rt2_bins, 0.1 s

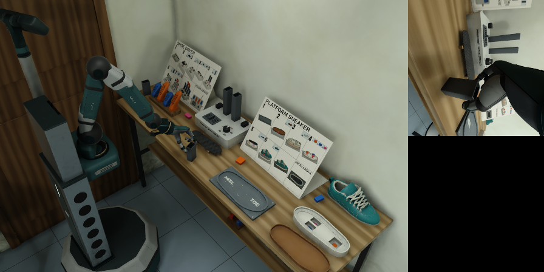R 450 -236 83, 12 -62 -77, 98 19 0, 38, tips 15 10 125, 15 83 126, 6 43 74. Base. Camera -359 -1395 1370, 46 60 -66, 78 -63 -2

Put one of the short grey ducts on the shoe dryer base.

0 128 128 128 128 128 128 159 128 130 128 128 126 128 128 128 128 128 128 128
